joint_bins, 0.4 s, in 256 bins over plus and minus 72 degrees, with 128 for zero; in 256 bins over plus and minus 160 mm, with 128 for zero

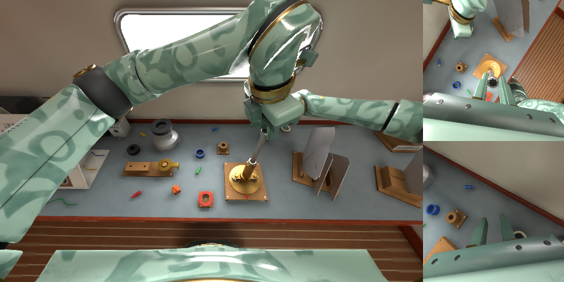R joints 90 46 -106 87 -101 40 -14, 601 -199 114, 41 41 -82, 70 -71 -1, 27. L joints 94 -3 -71 98 -137 115 -10, 371 -137 317, 11 -29 -95, -95 -33 -1, 23. Torso joints 342. Base. Head 0 52. Camera 140 0 572, 62 0 -79, 0 -100 0

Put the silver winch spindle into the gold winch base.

128 128 128 128 128 128 128 62 125 129 126 129 126 125 129 0 128 128 128 128 128 128
